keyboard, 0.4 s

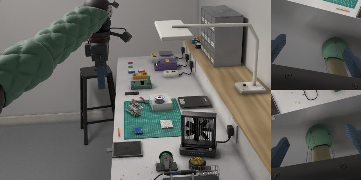R -121 372 1081, 0 100 0, 3 0 -100, 110. L -186 371 1727, 0 100 0, 3 0 -100, 110. Camera 818, -2 36 93, 100 5 0

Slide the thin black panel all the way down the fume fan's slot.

L> a51 f63 w1 x4
